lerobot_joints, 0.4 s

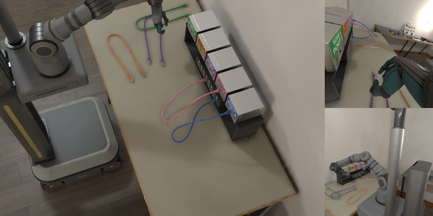R joints 12 54 44 76 113 -95 -2, 547 -1 929, 36 -23 -90, -61 -79 -4, 11, tips 14 23 91, 14 56 92, 6 36 62. Torso joints 548. Base. Camera 134 -1012 2351, 17 42 -89, 94 -34 2
{"j1.pos": 11.8, "j2.pos": 53.7, "j3.pos": 43.8, "j4.pos": 75.9, "j5.pos": 112.6, "j6.pos": -95.5, "j7.pos": -1.8, "grip.pos": 13, "thumb_x.pos": 14.3, "thumb_y.pos": 22.9, "thumb_z.pos": 90.7, "index_x.pos": 14.3, "index_y.pos": 56.0, "index_z.pos": 91.9, "middle_x.pos": 5.6, "middle_y.pos": 36.4, "middle_z.pos": 62.4, "t1.pos": 548.0, "forward.pos": 0.0, "left.pos": 0.0, "turn_left.pos": 0.0}

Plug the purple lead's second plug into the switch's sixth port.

{"j1.pos": -2.9, "j2.pos": 69.6, "j3.pos": 17.8, "j4.pos": 56.0, "j5.pos": 141.2, "j6.pos": -106.7, "j7.pos": 29.9, "grip.pos": 13, "thumb_x.pos": 14.3, "thumb_y.pos": 22.7, "thumb_z.pos": 90.8, "index_x.pos": 13.8, "index_y.pos": 56.0, "index_z.pos": 91.8, "middle_x.pos": 5.6, "middle_y.pos": 36.4, "middle_z.pos": 62.5, "t1.pos": 547.9, "forward.pos": 0.0, "left.pos": 0.1, "turn_left.pos": 0.0}
